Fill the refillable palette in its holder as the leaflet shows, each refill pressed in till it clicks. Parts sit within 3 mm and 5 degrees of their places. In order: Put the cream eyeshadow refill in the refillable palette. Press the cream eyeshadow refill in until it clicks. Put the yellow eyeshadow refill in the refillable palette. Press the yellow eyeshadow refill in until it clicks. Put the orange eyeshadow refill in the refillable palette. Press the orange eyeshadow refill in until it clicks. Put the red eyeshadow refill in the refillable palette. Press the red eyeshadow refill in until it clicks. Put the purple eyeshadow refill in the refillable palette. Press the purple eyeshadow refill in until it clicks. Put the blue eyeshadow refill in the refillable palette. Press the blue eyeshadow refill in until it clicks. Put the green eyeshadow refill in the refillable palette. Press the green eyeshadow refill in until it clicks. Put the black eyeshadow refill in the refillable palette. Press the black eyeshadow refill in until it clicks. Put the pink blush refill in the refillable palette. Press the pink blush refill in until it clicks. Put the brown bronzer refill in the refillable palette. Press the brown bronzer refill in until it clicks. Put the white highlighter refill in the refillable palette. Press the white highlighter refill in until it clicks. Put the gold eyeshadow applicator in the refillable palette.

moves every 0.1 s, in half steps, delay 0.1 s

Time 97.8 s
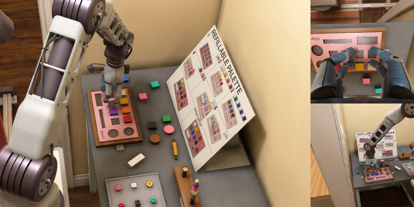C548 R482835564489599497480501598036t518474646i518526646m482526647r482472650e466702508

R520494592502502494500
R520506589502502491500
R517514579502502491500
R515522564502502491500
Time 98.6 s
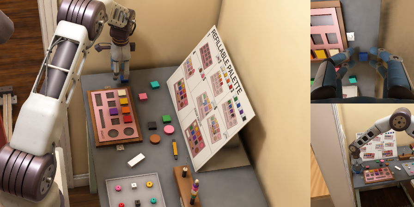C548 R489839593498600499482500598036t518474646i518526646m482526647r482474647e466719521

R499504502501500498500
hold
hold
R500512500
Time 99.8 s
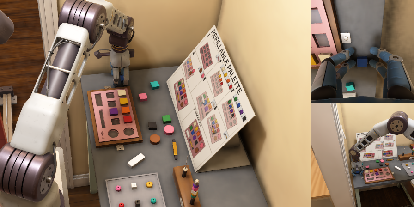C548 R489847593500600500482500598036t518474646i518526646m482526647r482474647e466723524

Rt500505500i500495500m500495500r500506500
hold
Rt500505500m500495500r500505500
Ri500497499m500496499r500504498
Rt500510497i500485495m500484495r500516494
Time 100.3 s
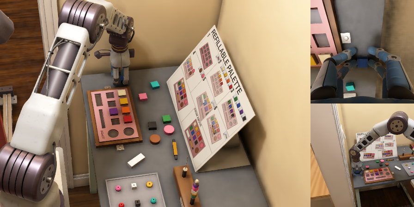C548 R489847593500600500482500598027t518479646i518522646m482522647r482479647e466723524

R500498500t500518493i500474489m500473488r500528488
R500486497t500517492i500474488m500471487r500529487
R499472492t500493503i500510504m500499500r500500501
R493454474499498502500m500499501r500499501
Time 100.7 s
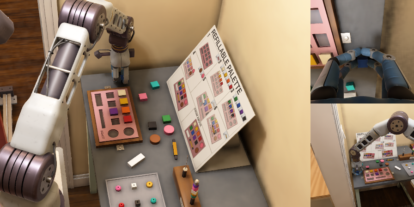C548 R489846593500600500482500598000t518492642i518504640m482520646r482482646e466723524

R487446450499498504500
R479450425499500507500r500501500
R476468407498500509500m500497499
R472486399497498510500m500496499r500502500
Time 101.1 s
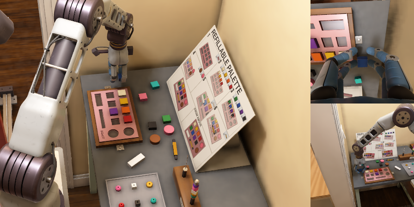C548 R486836584497600500481499598021t518482647i518518646m482521647r482479647e465711516

R474500403497498510500
R480512418497498510500r500503499
R484518438498498509500r500504499
R491520461496500507500m500496499
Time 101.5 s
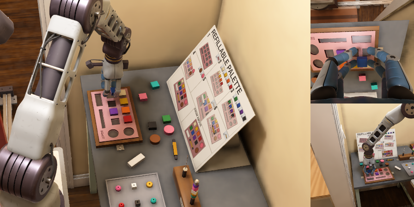C548 R481835564491600499480500598022t518481647i518519646m482520647r482479648e465701508

R495518481498500506500r500505499
R498512493
Rr500505498
Rr500505498
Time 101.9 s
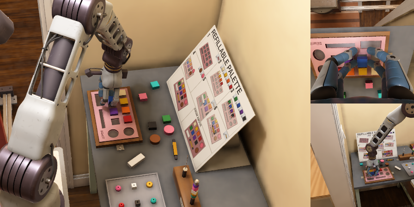C548 R479838559487599497480500598022t518481647i518519646m482520647r482479647e466701507

Rm500495498
Rr500506498
hold
R500506500
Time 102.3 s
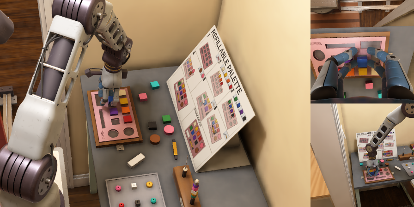C548 R479838559487599497480500598022t518481647i518519646m482520647r482480647e466701507

R500514500500502500500m500494498
R500516500r500506498
R500512500
R500508500r500507498
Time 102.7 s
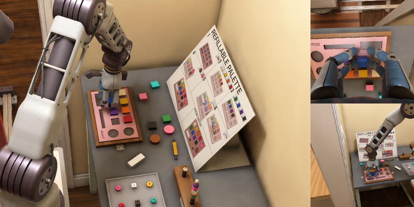C548 R479840559487599497481500598022t518481647i518519646m482520647r482480647e467702508

R502506501
R504504501m500493498
Rt500498500i500502500m500495498r500505498
R503502500t500496500i500504500m500498498r500503498
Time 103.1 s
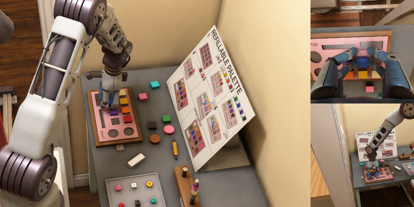C548 R480842559487599497481500598022t518481647i518519646m482520647r482480647e467703509

Rt500496500r500502499
Rm500498499r500501499
Rm500498500
Rr500500499
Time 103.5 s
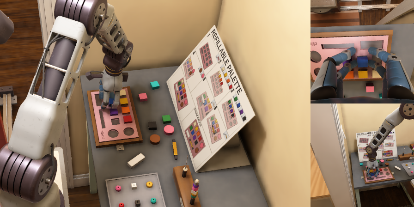C548 R480842559487599497481500598029t518477647i518522646m482521646r482480646e467703509

Rm500499500r500499500
hold
Rr500499501
Rr500498501
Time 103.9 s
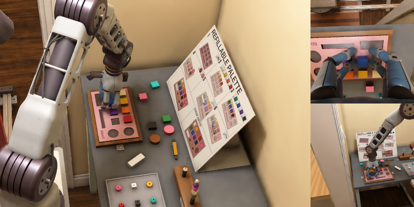C548 R480842559487599497481500598030t518477647i518523646m482522646r482480645e467703509

R500502500m500499500
Rr500497501
Rm500500499
Rm500500499r500496502
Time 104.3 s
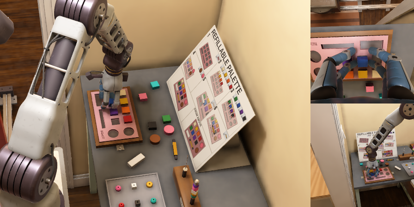C548 R480842559487599497481500598030t518477647i518523646m482522646r482479646e467703509

Rm500501500
Rr500495502
hold
hold
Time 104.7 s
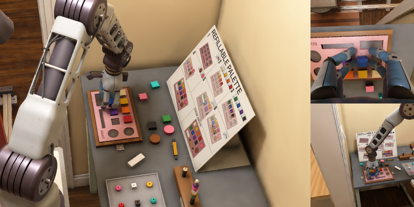C548 R480842559487599497481500598030t518477647i518523646m482523646r482479646e467703509

Rr500494501
hold
Rr500493501
hold
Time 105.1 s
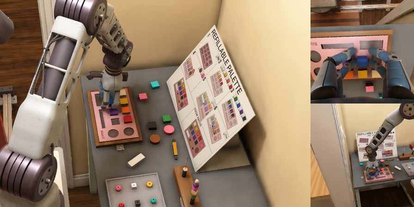C548 R480842559487599497481500598030t518477647i518523646m482523646r482479646e467703509

hold
Rr500494502
R501498498
R501492498
R499486502r500494501
R496482507
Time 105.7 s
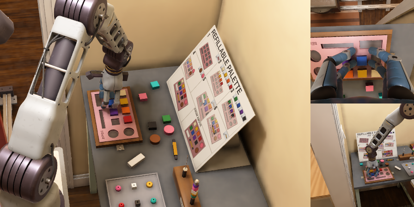C548 R480841559487599497481500598030t518477647i518523646m482523646r482477647e467703509

R495484519r500500499
R491492526r500504499
R491502526
R496510517
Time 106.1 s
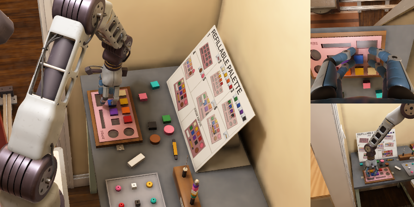C548 R479838562487599497481500598030t518477647i518523646m482523646r482474647e466702509

R498516509r500502500
R497520503
R499520502
R498524499
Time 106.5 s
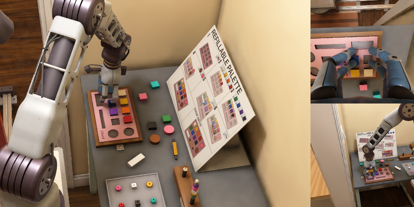C548 R478840565487599497481500598030t518477647i518523646m482523646r482476646e466705511

R499524502
Rr500502502
Rr500502503
Rr500502504
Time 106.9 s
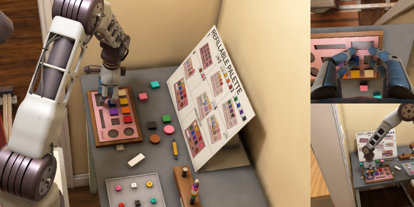C548 R478841565488599496481501598030t518477647i518523646m482523646r482476644e465705512

hold
R500514500r500503505
R504504498
R517490496503492505500t500497500i500503500m500503500r500499504
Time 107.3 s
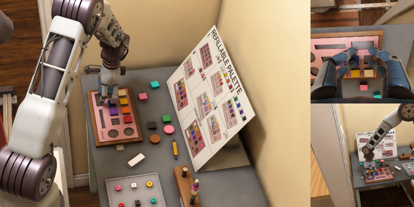C548 R479841565489599496481502598030t518477647i518523646m482523646r482476646e465705512

R533476491506478502500r500497503
R553466487507464501500r500496500
R568464481507454498500r500498498
R580476478507448498500
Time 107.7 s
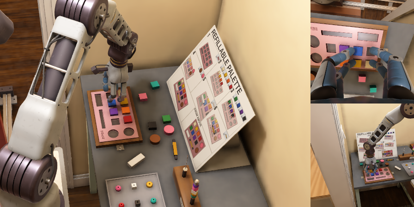C548 R486836563488599498464498593035t518474647i518526646m482526646r482475649e468702508

R586482475508442496500
R590490476507438495500
R590494476505436494500
R590500476505434494500
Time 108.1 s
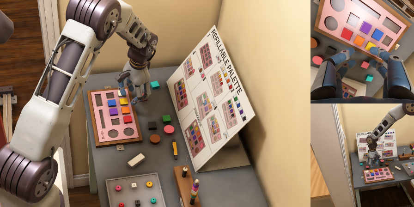C548 R504832558491600499429495571036t518474647i518526646m482526646r482474647e476701503

R589506475505434494500
R584512476505434494500
R576518477504436493500
R564520483502440494500
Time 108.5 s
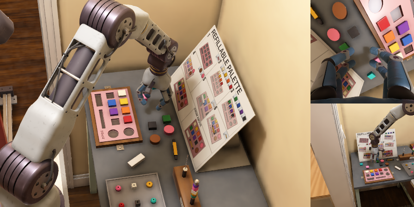C548 R522834553495600499405496531036t518474647i518526646m482526646r482474647e485704500

R550524487502444494500
R533526491502450494500
R517520496502458494500
R504514498500470497500
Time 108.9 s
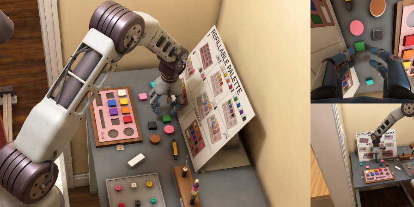C548 R531839551499600500400499493036t518474647i518526646m482526646r482474647e490707500

R501508498
R500502500500496500500
hold
hold
R500512500500498500500
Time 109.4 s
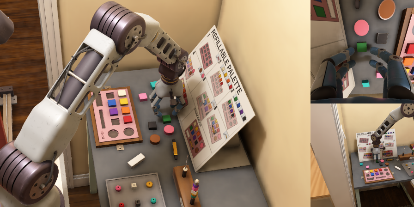C548 R532840551500600500401500483036t518474647i518526646m482526646r482474647e491708500

R500522500
R502528501500496500500
R502524501
R500522500
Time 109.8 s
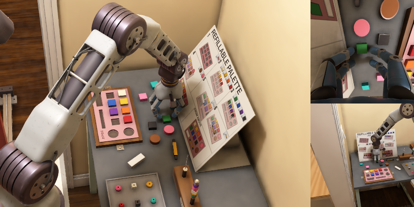C548 R532843551500600500402500481036t518474647i518526646m482526646r482474647e492711501

R500514500
R500506500
R500502500
Rt500502500i500499500m500499500r500503499
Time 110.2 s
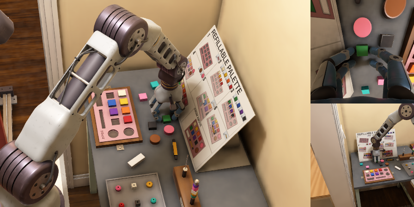C548 R532847551500600500402500481036t518474647i518526646m482526646r482474647e493713502

Rt500505500i500496500m500496500r500506499
Rt500505500
Rt500505500i500496500m500496500r500505500
Ri500496500m500496500
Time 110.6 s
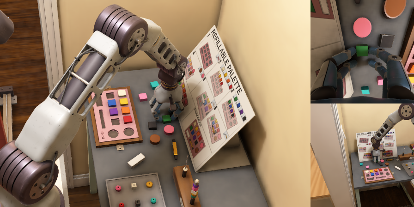C548 R532847551500600500402500481028t518479647i518523646m482523646r482479646e493713502

Rt500505498i500494498m500494498r500506498
Rt500515494i500478492m500479492r500521491
Rt500524489i500467484m500469485r500531484
R500498500t500521490i500470486m500476488r500524488
